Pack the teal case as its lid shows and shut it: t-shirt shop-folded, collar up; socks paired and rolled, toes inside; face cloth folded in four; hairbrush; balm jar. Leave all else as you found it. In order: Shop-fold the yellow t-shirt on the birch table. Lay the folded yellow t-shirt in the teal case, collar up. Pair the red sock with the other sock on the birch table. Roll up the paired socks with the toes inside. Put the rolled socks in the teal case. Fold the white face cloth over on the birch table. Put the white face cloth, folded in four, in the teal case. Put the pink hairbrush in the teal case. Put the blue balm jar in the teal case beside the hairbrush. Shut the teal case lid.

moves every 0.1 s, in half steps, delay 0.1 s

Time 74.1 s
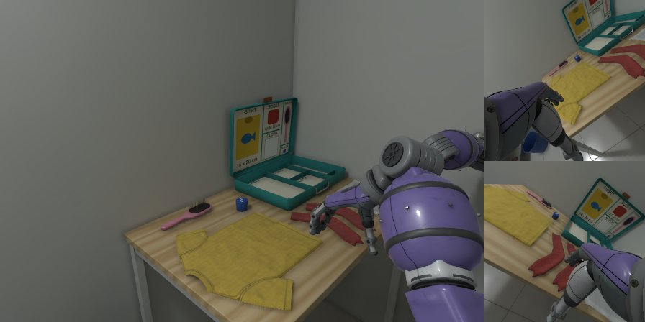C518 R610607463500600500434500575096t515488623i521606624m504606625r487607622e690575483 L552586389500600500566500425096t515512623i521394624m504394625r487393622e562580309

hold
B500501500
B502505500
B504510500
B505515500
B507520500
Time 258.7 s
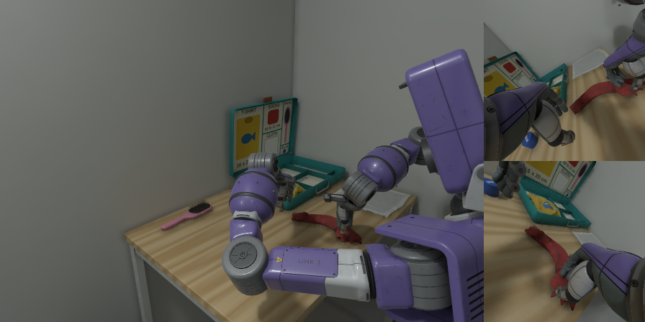C518 R578630468501600503522497598024t515528624i521567626m504567625r487568622e637565476 L534610477508599515453517414039t515480624i521426625m504426625r487425622e502598385

R497524501500506500500e487512498
R500524500
R500524500
R500516500
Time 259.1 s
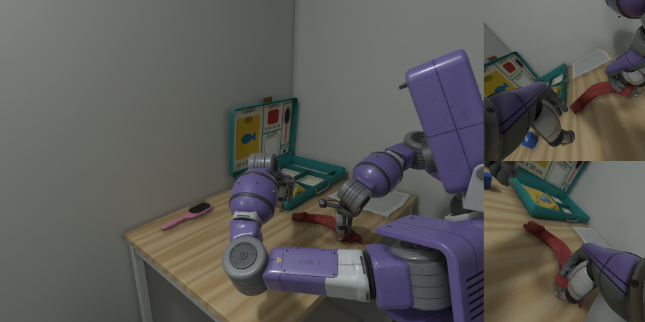C518 R578635468501600503524497597025t515527624i521566625m504567625r487568622e635567476 L534610477508599515453517414039t515480624i521426625m504426625r487425622e502599385

hold
hold
hold
Rt500502500r500495500
R501500503t500508498i500497499m500498499r500494500
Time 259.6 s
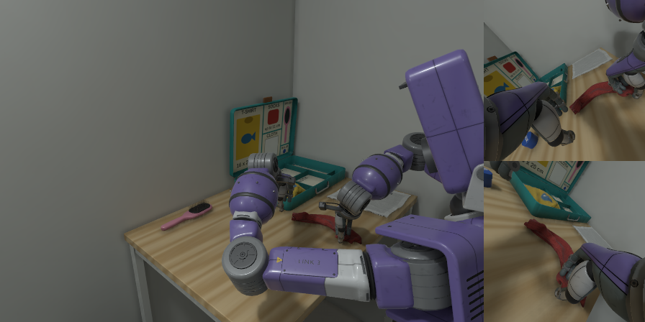C518 R578636468501600503524497597024t515527624i521566625m504567625r487566622e635569476 L534610477508599515453517414039t515480624i521426625m504426625r487425622e502598385

Rt501513497i500494499m500497499
R501500503t501513496i500493498m500496499
R501500503r500498500
R501500503i500497499m500497500
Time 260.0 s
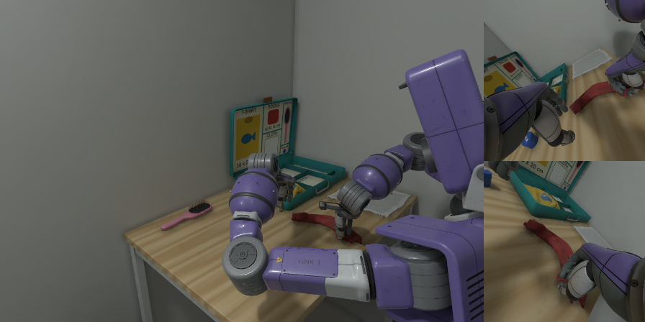C518 R578636469501600503524497597005t516541621i521559623m504563624r487561622e635569476 L534610477508599515453517414039t515480624i521426625m504426625r487425622e502598385

Rt500502500r500498500
R499500502
Rt500502500i500498500m500499500r500498500
Rt500503500i499497500m500498500
Rr500498500
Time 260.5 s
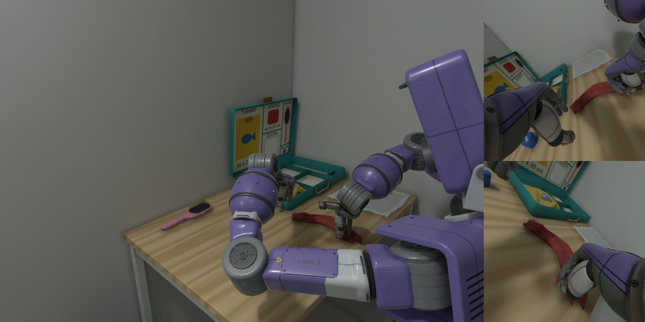C518 R578636469501600503524497597002t516542621i520558624m504560624r487558622e635569476 L534610477508599515453517414039t515480624i521426625m504426625r487425622e502598385

Rt500504499i500496499m500498499
Rm500497499r500498500
Ri500495499
Rt500504499m500498500
Rt500505498r500499500
Rm500498500r500498500
R502500501i500495499
R503494499500494500500t501506498
R504490497503488499500
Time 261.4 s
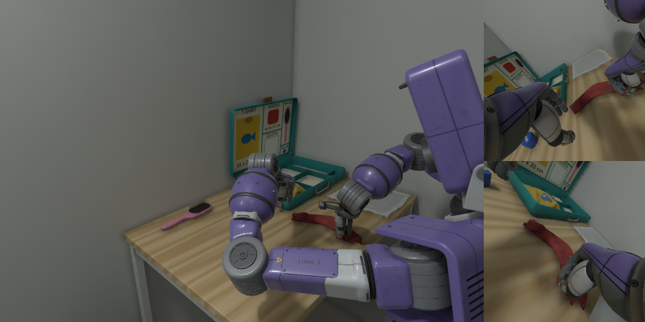C518 R578636469501600503524497597000t516543621i521557624m504557624r487555622e635569476 L534610477508599515453517414039t515480624i521426625m504426625r487425622e502598385

R505488498503486499500i499495498m500498499
R505488498502484501500i499494498r500499500
R506492496502482501500
R508496497503480499500t501507498
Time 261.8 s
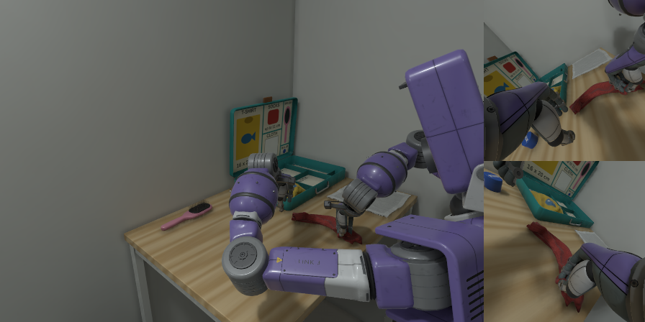C518 R579633468500600505512495599000t516543622i520557625m504557624r487554622e639566477 L534610477508599515453517414039t515480624i521426625m504426625r487425622e502598385

R510498498503480499500
R511498496502480501500
R512500495502478501500m500498500
R512500495502476501500r500499500e529492505
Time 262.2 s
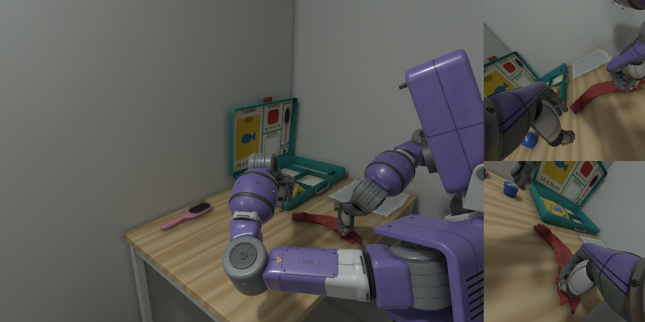C518 R582633468500600507497493600000t516543622i520557625m504557624r487554622e644566478 L534610477508599515453517414039t515480624i521426625m504426625r487425622e502598385

R511500496502478501500e527492505
R511498496503478499500t501507497m501497499e527492505
R513500497501480498500i500493498e529498505
R511502496500480500500e528496503
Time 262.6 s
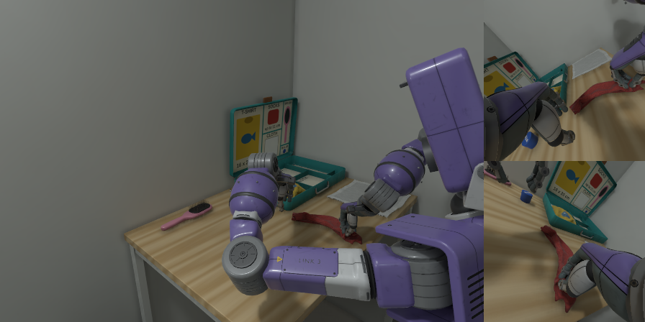C518 R584633467498600508482491598000t516543622i520557625m504556624r487553622e648564478 L534610477508599515453517414039t515480624i521426625m504426625r487425622e502598385

R510502498500482500500m500498499e527500505
R511504496500484500500e523500503
R510506498500484500500e523502503
R510506498500486500500
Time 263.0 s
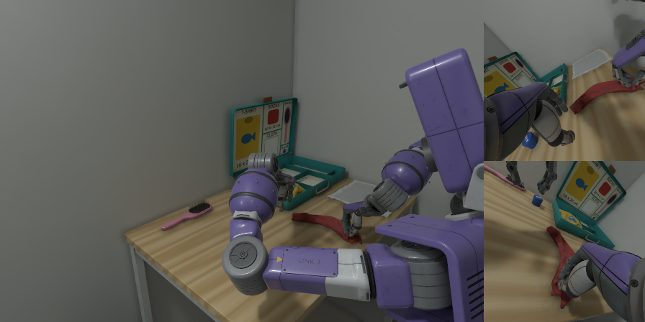C518 R586634466497600508467491594000t516542622i521556625m504555624r487553622e655564479 L534610477508599515453517414039t515480624i521426625m504426625r487425622e502599385

R505502498500492500500
hold
hold
R501504503498500499500
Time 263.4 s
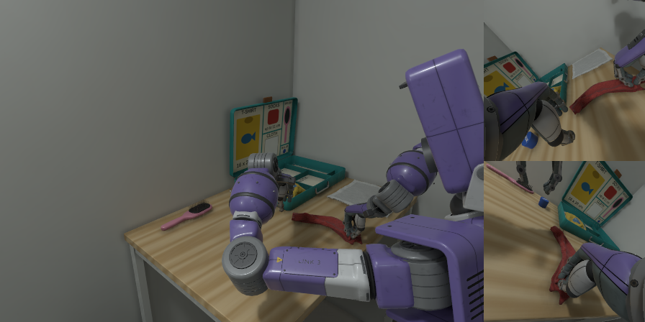C518 R587634466497600508463491592000t516542622i521556625m504555624r487553622e657565480 L534610477508599515453517414039t515480624i521426625m504426625r487425622e502598385

R501506503496500500500
R502504501t500504499i500495498m500499500r500501500
Rt499496501i500501499m500503500r500505500
R499500502t499491502i500504500m500505501r500508500
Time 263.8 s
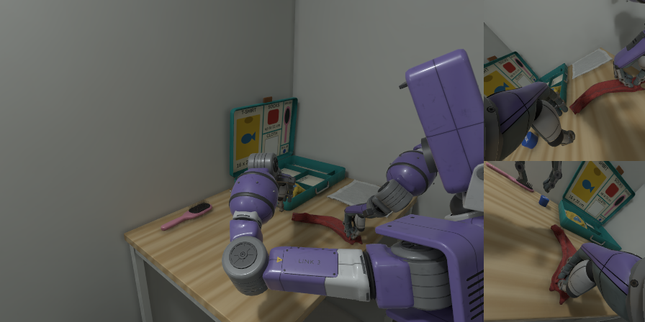C518 R587635466497600506463493592000t516542622i521556625m504556625r487553622e658565480 L534610477508599515453517414039t515480624i521426625m504426625r487425622e502598385

R498498504t499491502
R498496504t500491501i500506501m500505500r500507500
R498494504t500496500i500503500m500503500r500503500
R500492504t500494500i500506500m500506500r500506500
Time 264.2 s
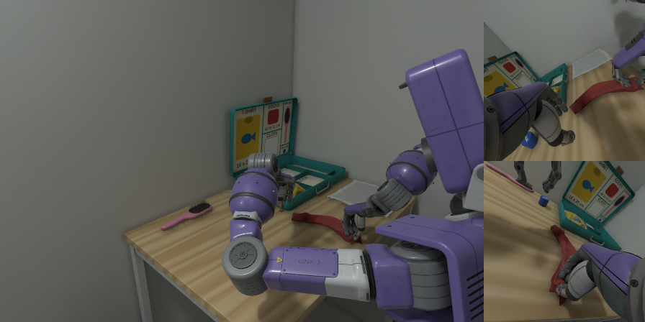C518 R587634467497600506463493592016t515531624i521562625m504562625r487563622e658565480 L534610477508599515453517414039t515480624i521426625m504426625r487425622e502598385

R499488506498500499500t500498500i500503500m500503500r500502500
R496484507t500493500i500507500m500506500r500507500
R496484509t500497500i500503500m500502500r500503500
R497486510t500493500i500507500m500507500r500507500
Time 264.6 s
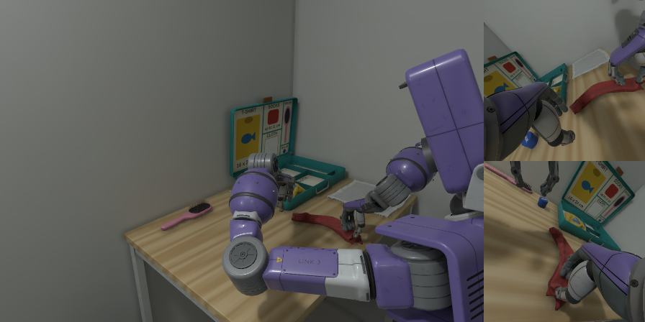C518 R586631468498600505462494593028t515525624i521569625m504568625r487569622e660564479 L534610477508599515453517414039t515480624i521426625m504426625r487425622e502598385

R497488510498500499500t500497500i500502500m500503500r500502500
R496492509t500493500i500507500m500507500r500507500
R495496511t500497500i500502500m500502500r500502500
R496498512t500493500i500507500m500507500r500507500
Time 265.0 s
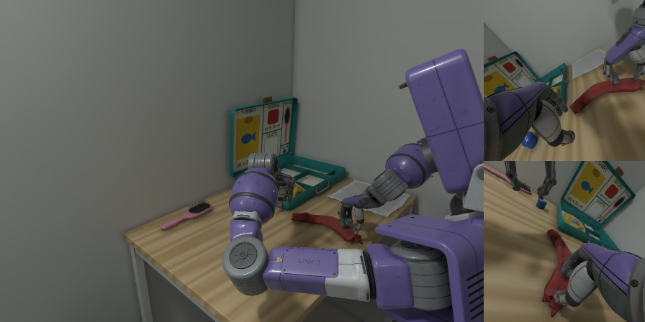C518 R586630470498600505462495593039t515520624i521574625m504574625r487575622e661563479 L534610477508599515453517414039t515480624i521426625m504426625r487425622e502598385

R497498510t500497500i500502500m500502500r500502500
R496498509t500493500i500507500m500507500r500507500
R496498509t500498500i500502500m500502500r500502500
R496500509t500494500i500506500m500506500r501506500
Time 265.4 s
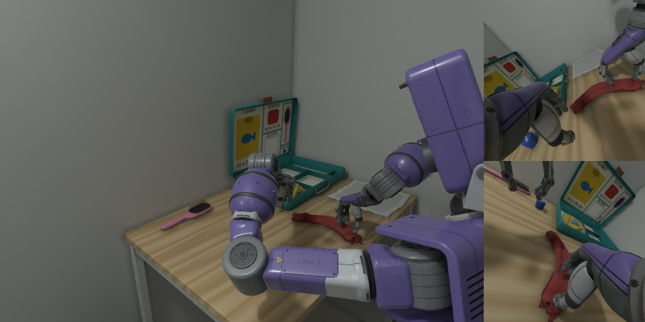C518 R585629472498600505462495593051t515514624i521580625m504580625r487580622e661563479 L534610477508599515453517414039t515480624i521426625m504426625r487425622e502598385

R496500509498500499500t500498500i500502500m500502500r501502500
R497500510t500494500i500505500m500506500r500506500
R498500508i500504500m500504500
R497500505
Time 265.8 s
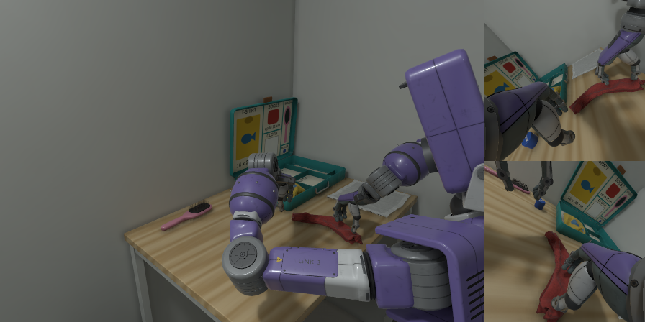C518 R584629474498600504462496593060t515509624i521585625m504585625r488586622e662564480 L534610477508599515453517414039t515480624i521426625m504426625r487425622e502598385

hold
R500500500
hold
Rt500501500i500499500m500499500r500499500
R502504501500498500500e501496498
R504510502t501502500m500500501r500498500
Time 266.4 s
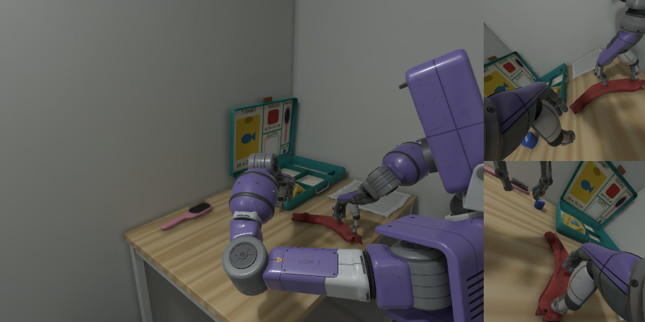C518 R584629475498600504462496593064t515507624i521586625m504586625r487587622e662564480 L534610477508599515453517414039t515480624i521426625m504426625r487425622e502598385

R504514502502496501500i500499500m500499500
R503516504502496501500t500502500i500498500m500498500r500498500
R503518504500494500500t500505500i500497500
R502518501500494500500t500501500i500498500
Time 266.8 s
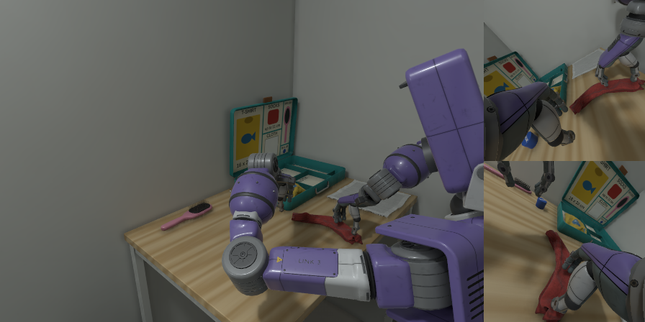C518 R585632475498600505460495591060t515510624i521584625m504585625r487585622e663565480 L534610477508599515453517414039t515480624i521426625m504426625r487425622e502598385

R500516500m500499500
R500516500
R500514500
R500512500
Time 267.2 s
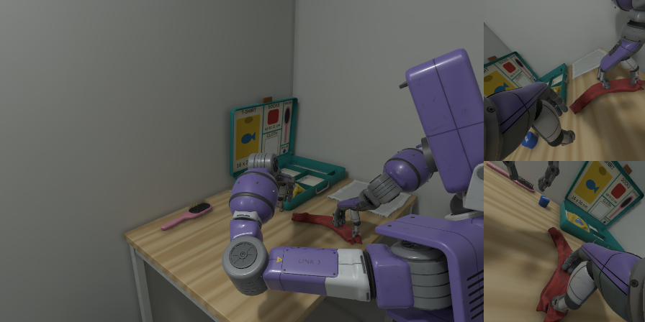C518 R585636475498600505458495590058t515511624i521583625m504584625r487584622e663568481 L534610477508599515453517414039t515480624i521426625m504426625r487425622e502598385

R500508500
R500508500
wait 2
R501508503t501503500i500498500r500495500
R499508506t501509500i500495500m500497499r500493500
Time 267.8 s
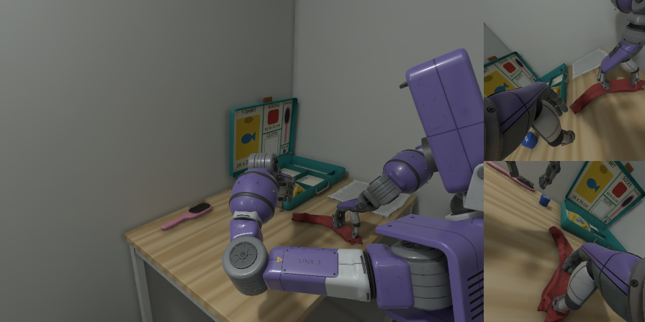C518 R585636475498600504458495590058t514510624i521583625m504584625r487584622e663568481 L534610477508599515453517414039t515480624i521426625m504426625r487425622e502598385

R498508508t501514499i500493499m500496499
R496508509t501517499i500492500m500495500
R496508509t501514499i500493500m500495500r500497500
R496506507t501511499i500493500m500494500r500495500
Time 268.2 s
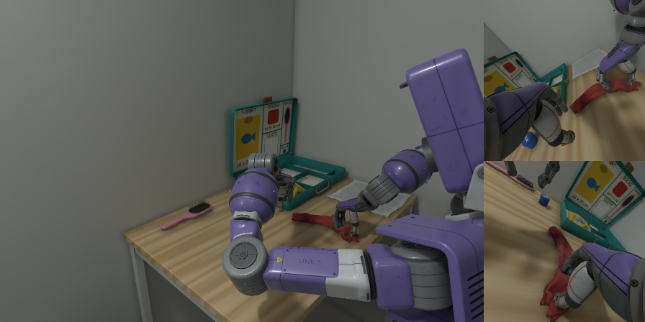C518 R584636477498600504458495591039t515523623i521575625m504579625r487578622e663568481 L534610477508599515453517414039t515480624i521426625m504426625r487425622e502598385

R498506508t501509499i500493499m500494500r500493500
R498506508t501508499i500494499m500494500r500493499
Ri500495499m500495499r500494499
R499504502t500501500i500498500m500497500r500495500
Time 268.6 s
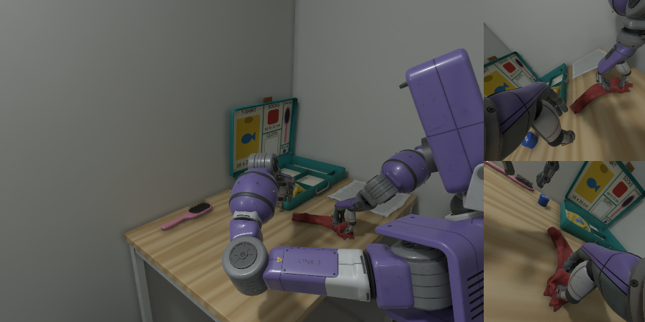C518 R584637478498600504458495590020t516534622i521567624m504571625r487569622e663569481 L534610477508599515453517414039t515480624i521426625m504426625r487425622e502598385

Ri500498500m500497500r500496500
hold
Rt499498501r500498500
Rt499497501i500501500r500498500
Rt499496502i500501501
Rt499495502i500502501
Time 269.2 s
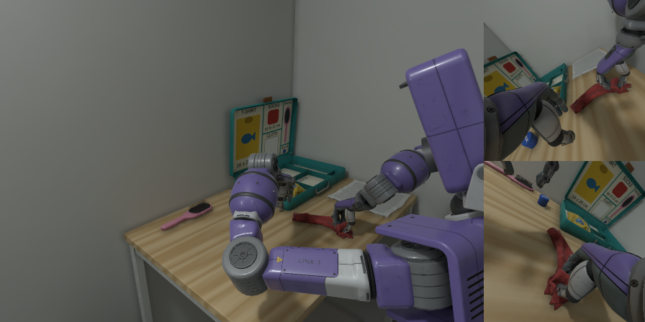C518 R583637479498600505458495590018t516534622i521565624m504568624r487563621e663569481 L534610477508599515453517414039t515480624i521426625m504426625r487425622e502598385

Rm500500501r500499500
hold
Rm500499500r500499500
Rm500499500r500499500
Rt500497501i500499500
R500506500t500502500i500497500m500498500e498494499
R499506502t500507498i500494499m500496499r500499500
R500506504t501509497i500493498m500496499
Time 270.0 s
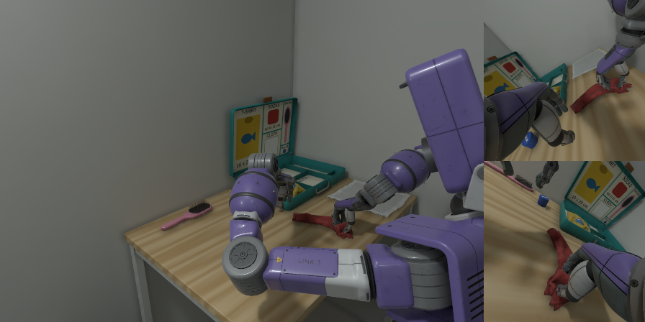C518 R583637479497600505458495590017t516533623i521565625m504567625r487562622e663568481 L534610477508599515453517414039t515480624i521426625m504426625r487425622e502598385

R499506506t501508498i500494499m500496499r500498500
R497504505
R498504504t500504499m500498500
R498504504t500505499i499496499m500498500r500498500
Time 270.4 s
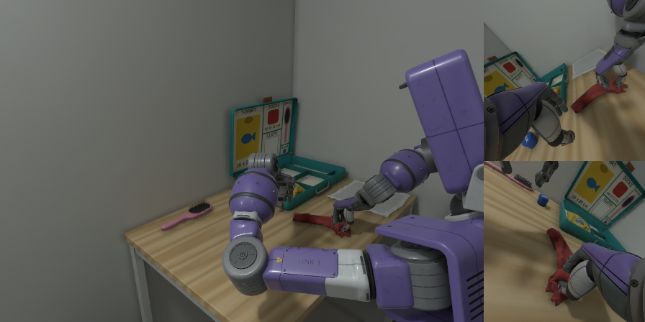C518 R583637480498600505458495590006t516539622i521559624m504562624r487560622e663568481 L534610477508599515453517414039t515480624i521426625m504426625r487425622e502598385

Rt500506499m500498500
Ri500496499m500498500r500498500
Rt500507498i500495499m500498500r500498500
Rm500497500r500498500
Ri500494498
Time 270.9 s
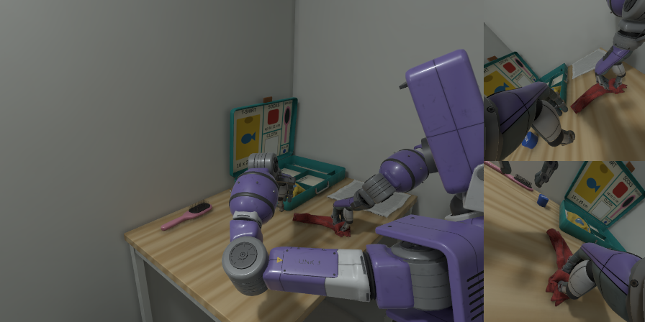C518 R583637480498600505458495590005t516540622i521559625m504560624r487557622e663568481 L534610477508599515453517414039t515480624i521426625m504426625r487425622e502598385

Rt501508497m500497499r500499500
Ri500494498r500499500
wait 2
R499494502i499494498
R498484504
R497474505501500498500
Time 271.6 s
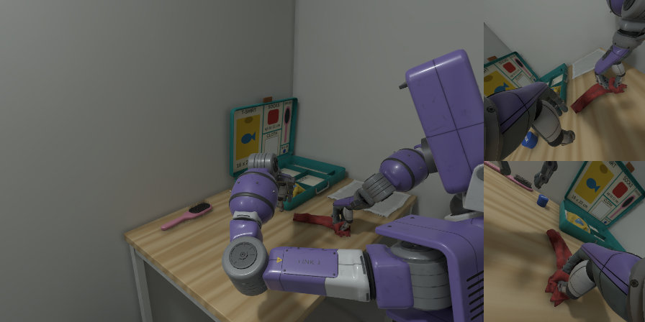C518 R583635480498600505458495590004t516540622i521559625m504559624r487556622e663567481 L534610477508599515453517414039t515480624i521426625m504426625r487425622e502598385

R497468505502498496500
R496466507503494495500
R496464509504492493500
R496466509504494493500
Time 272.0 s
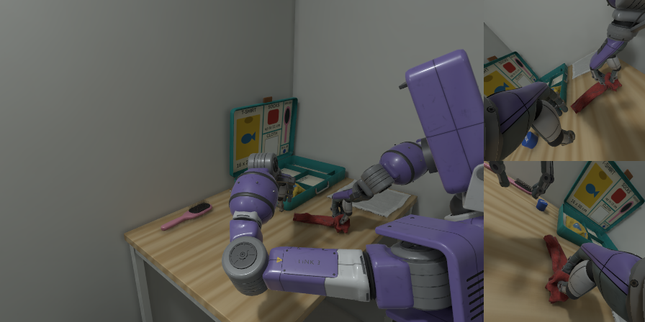C518 R582628482501600506454495589004t516540622i521559625m504559624r487556622e663563479 L534610477508599515453517414039t515480624i521426625m504426625r487425622e502598385

R494468508504494493500e496472491
R494472508504494493500
R496476509504496496500
R497488505502498496500
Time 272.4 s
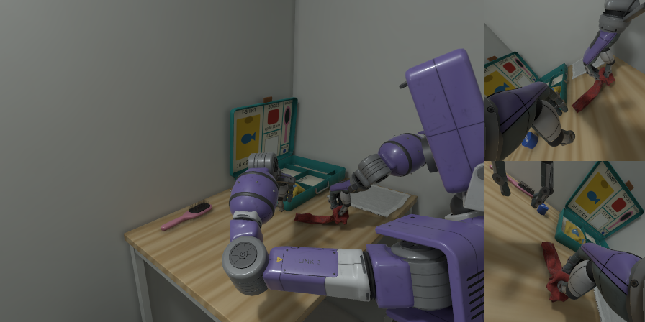C518 R581622484506599509451495587004t516540622i521559625m504559624r487556622e662559478 L534610477508599515453517414039t515480624i521426625m504426625r487425622e502598385

R499496502501498498500
hold
hold
R498488504502498496500e501506503
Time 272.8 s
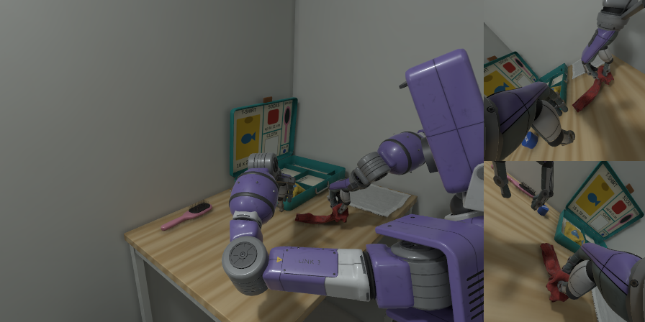C518 R581621484507599510450495586004t516540622i521559625m504559624r487556622e662558478 L534610477508599515453517414039t515480624i521426625m504426625r487425622e502598385

R499474506505494494500e501508503
R499466506506492492500
R499464506506490492500
R500460504507490490500e499492497
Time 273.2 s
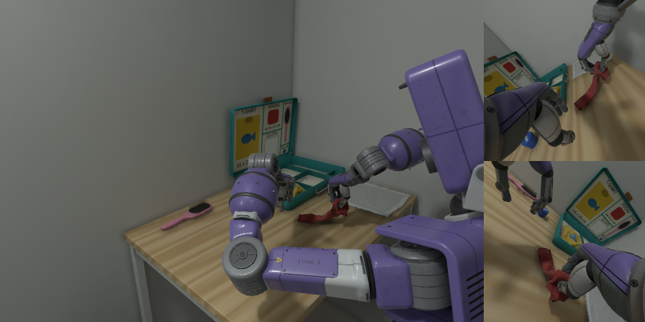C518 R581615486511598514445494583004t516540622i521559625m504559624r487556622e662558477 L534610477508599515453517414039t515480624i521426625m504426625r487425622e502598385

R502456505507490490500e498498499
R500456504508488488500e499492497
R500454504508488488500e497492496
R504450502507488490500e496498498
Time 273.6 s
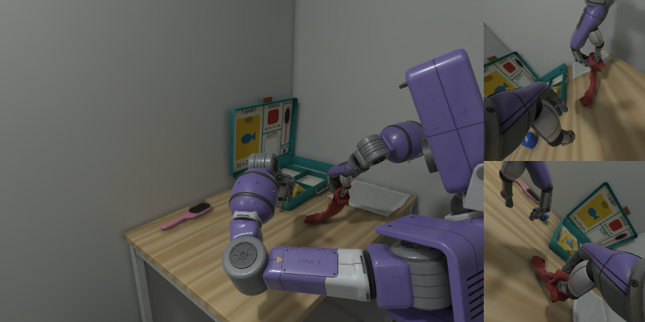C518 R581606487517596520438494579004t516540622i521559625m504559624r487556622e662557477 L534610477508599515453517414039t515480624i521426625m504426625r487425622e502598385

R506452501506490492500
R506454501506492492500
R505456498506492492500e502490496
R506460496505492494500e500500500
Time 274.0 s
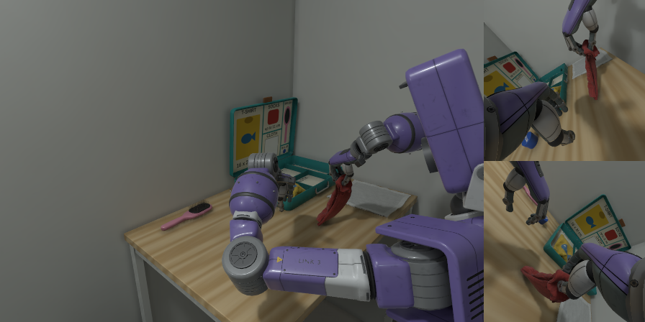C518 R583596487521594526433495574004t517540622i521559625m504559624r487556622e662555476 L534610477508599515453517414039t515480624i521426625m504426625r487425622e502598385

R508464497504494496500e503498499
R508466497504494496500
R506470496504494496500
R504480497
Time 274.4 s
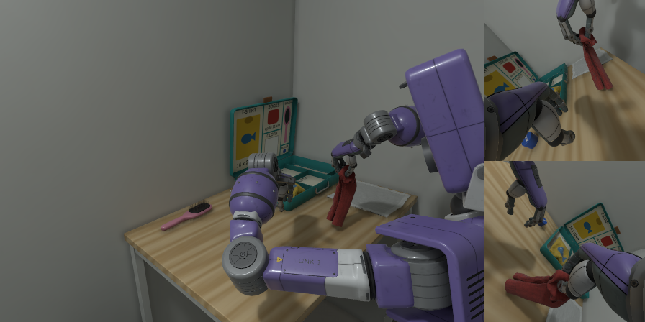C518 R584588487523592531429495570004t517540622i521559625m504559624r487556622e663554476 L534610477508599515453517414039t515480624i521426625m504426625r487425622e502598385

R503494499
hold
hold
hold
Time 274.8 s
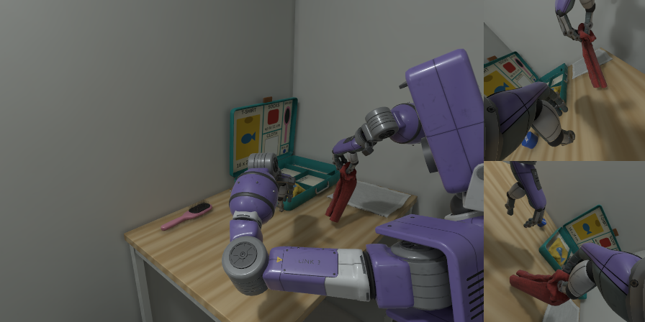C518 R585586486524592531428495569004t517540622i521559625m504559624r487556622e663553475 L534610477508599515453517414039t515480624i521426625m504426625r487425622e502598385

hold
hold
hold
hold
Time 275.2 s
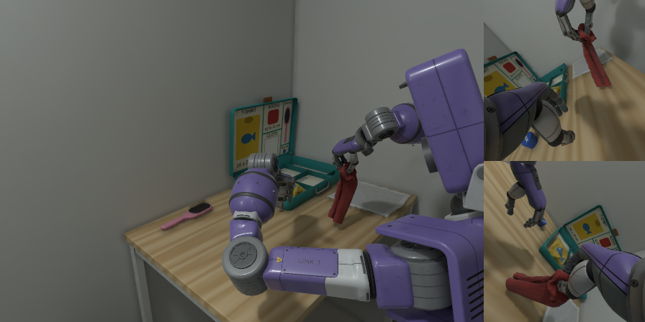C518 R585586486524592531428495569004t517540622i521559625m504559624r487556622e663553475 L534610477508599515453517414039t515480624i521426625m504426625r487425622e502598385

hold
hold
hold
hold
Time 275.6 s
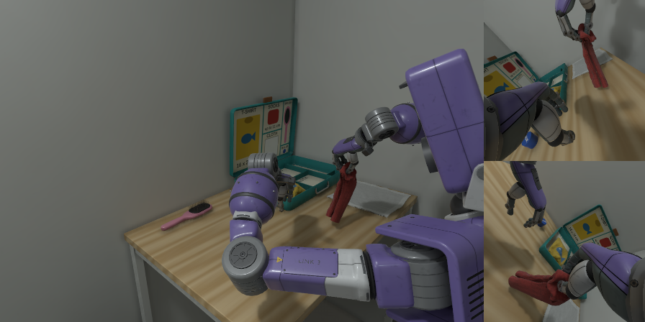C518 R585586486524592531428495569004t517540622i521559625m504559624r487556622e663553475 L534610477508599515453517414039t515480624i521426625m504426625r487425622e502598385

hold
hold
hold
R492506507
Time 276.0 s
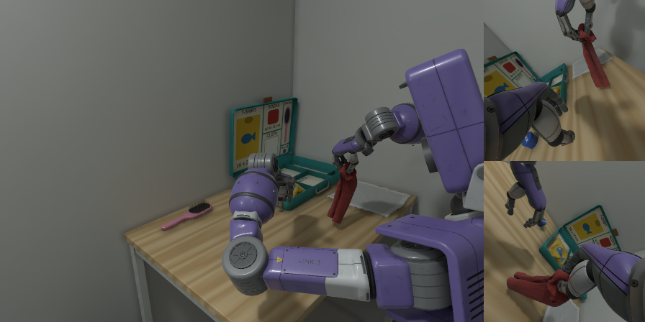C518 R585586486524592531428495569004t517540622i521559625m504559624r487556622e663553475 L534610477508599515453517414039t515480624i521426625m504426625r487425622e502598385

R487514513502500501500
R485518517
R482518518501500503500
R482518518501500503500
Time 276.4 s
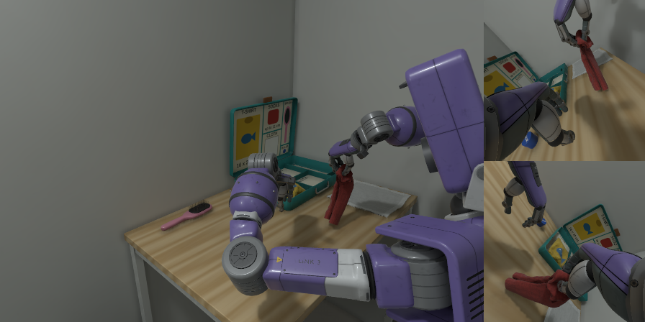C518 R582589489524592532428494569004t517540622i521559625m504559624r487556622e662554476 L534610477508599515453517414039t515480624i521426625m504426625r487425622e502598385

R482522518
R481524520504500502500
R480526521504500504500
R480528521504500504500
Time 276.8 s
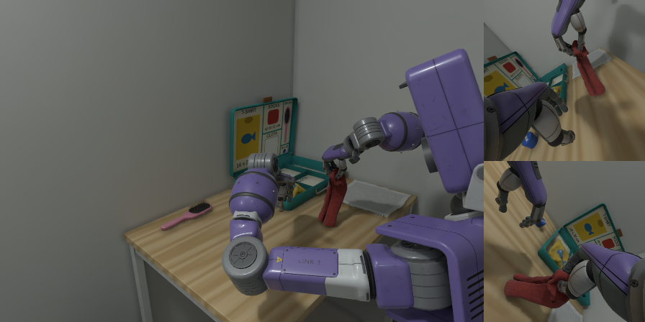C518 R577595494522592534429491569004t517540622i521559625m504559624r487556622e658558478 L534610477508599515453517414039t515480624i521426625m504426625r487425622e502598385

R481530520503498504500e491514504
R480532521503498504500e491514504
R480532521504500504500e493516505
R480534521504500504500
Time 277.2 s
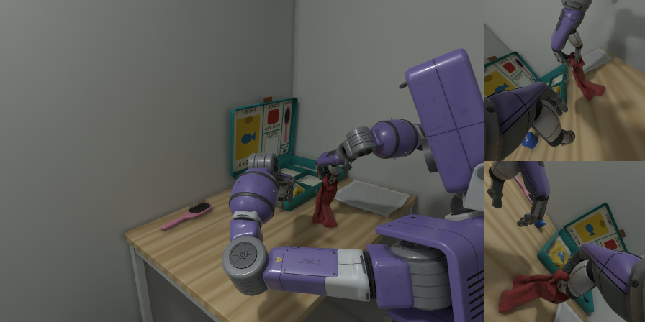C518 R573602499519591536428488569004t517540622i521559625m504559624r487556622e656562479 L534610477508599515453517414039t515480624i521426625m504426625r487425622e502598385

R480536521504500504500
R480534521504500504500
R481532520504500504500
R481530520505500507500
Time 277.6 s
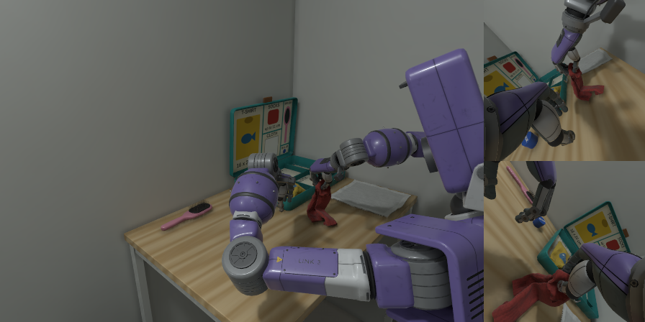C518 R569609504516591539429483568004t517540622i521559625m504559624r487556622e653567480 L534610477508599515453517414039t515480624i521426625m504426625r487425622e502598385

R482530518505500507500
R483528516506500505500t500508498
R486526515506500505500
R486526515504500504500
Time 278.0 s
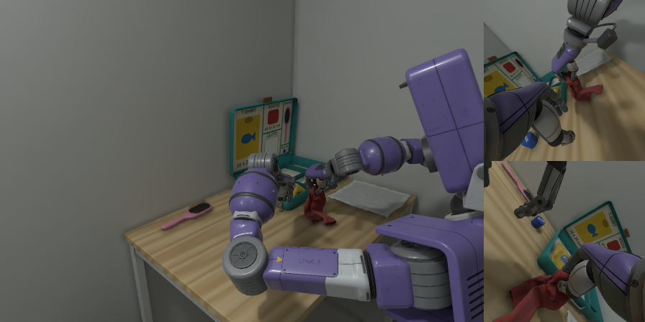C518 R565615508512590543430477568004t517540623i521559625m504559624r487556622e651571481 L534610477508599515453517414039t515480624i521426625m504426625r487425622e502598385

R486524515504500504500i500493498m500497499r500499500e493510501
R487522513504500506500t500508497i500492498
R487518512504498504500
R493512505r500499500
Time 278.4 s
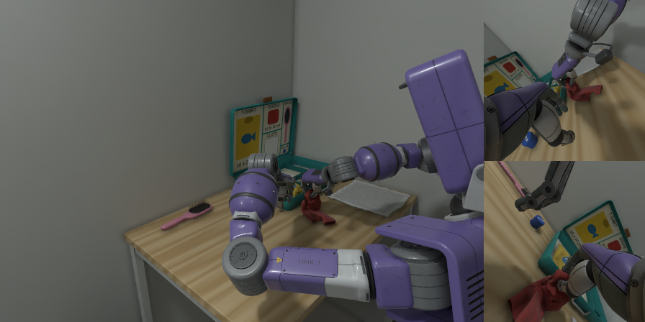C518 R562619510510589545431474567004t517541623i521559625m504559624r487555622e650573481 L534610477508599515453517414039t515480624i521426625m504426625r487425622e502599385

R497504501502500501500t500509497
R500500500
hold
Rm500497499
hold
R500500500499500502500i499491497
R499504502502502505500
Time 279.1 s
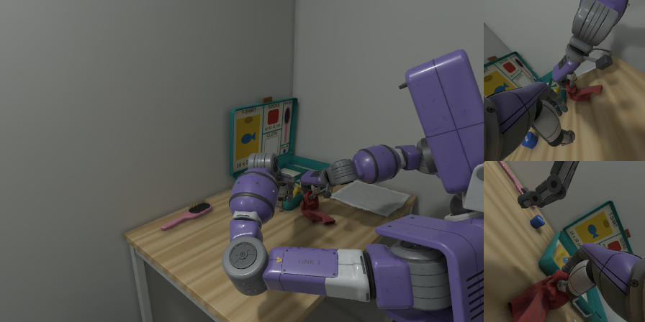C518 R562620511509588546431472567003t517541623i521559625m504559625r487554622e650575481 L534610477508599515453517414039t515480624i521426625m504426625r487425622e502598385

R498508504504502509500
R500512504505502512500
R503512504505504512500
R503512504505504512500
